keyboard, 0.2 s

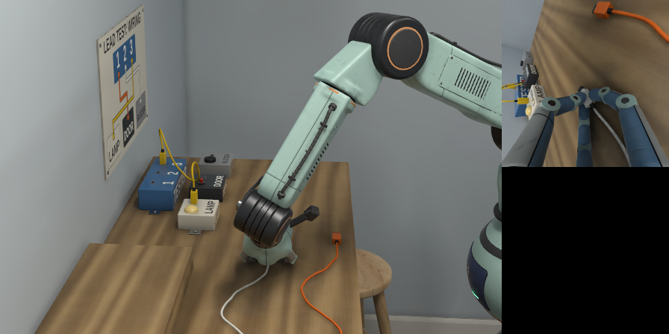R 39 690 1427, 7 60 79, -4 80 -60, 10, tips 0 -7 146, 14 6 146, -15 6 146. Base. Camera 1557, 0 34 94, 100 0 0

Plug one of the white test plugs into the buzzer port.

> x10 thumb 0 2 -1 index -2 -1 -2 middle 2 -1 -1
